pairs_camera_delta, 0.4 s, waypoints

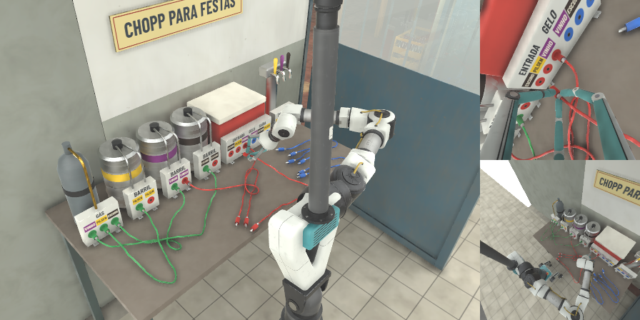R 46 -23 1828, -47 38 80, 59 81 -4, 11, tips 0 -17 198, 9 2 198, -10 3 198. Base. Camera 1973, 1 -79 -61

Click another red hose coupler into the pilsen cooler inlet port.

position x=-12 y=-5 z=+45 rotation rx=+4.1 ry=+0.3 rz=+5.7 grip=-11 thumb thumb_x=+0 thumb_y=+2 thumb_z=+0 index index_x=-14 index_y=-1 index_z=-5 middle middle_x=+13 middle_y=-2 middle_z=-5 | base forward=+0 left=+0 turn_left=+0.0
